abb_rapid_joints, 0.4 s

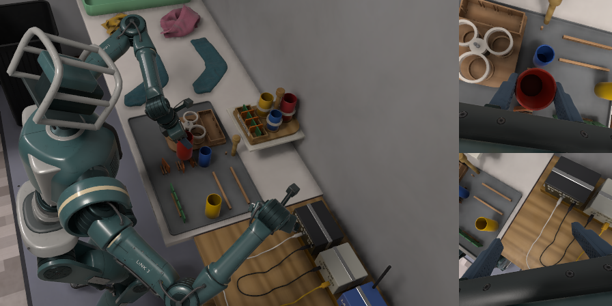R joints 63 61 -26 91 -92 101 -20, 506 -365 279, 35 36 -86, 70 -71 -1, 110. L joints 108 32 -106 130 -110 79 102, 403 82 155, 47 -1 -88, 0 -100 1, 55. Torso joints 337. Base. Camera 28 -872 1369, 32 54 -78, 92 -38 11
T_ROB_R: MoveAbsJ [63.0,60.6,-26.5,91.4,-91.7,101.0,-20.3], vmax, fine, tool0;
T_ROB_R: g_MoveTo 110.0;
T_ROB_L: MoveAbsJ [108.1,31.5,-106.1,129.9,-110.5,79.2,101.7], vmax, fine, tool0;
T_ROB_L: g_MoveTo 54.8;
Set_torso [336.6];
Set_base [0.0,0.0,0.0];

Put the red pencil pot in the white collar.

T_ROB_R: MoveAbsJ [63.1,60.6,-26.5,91.4,-91.8,101.1,-20.3], vmax, fine, tool0;
T_ROB_L: MoveAbsJ [111.7,48.4,-109.2,133.1,-109.3,82.8,101.6], vmax, fine, tool0;
T_ROB_L: g_MoveTo 51.5;
Set_base [-0.1,0.0,0.0];
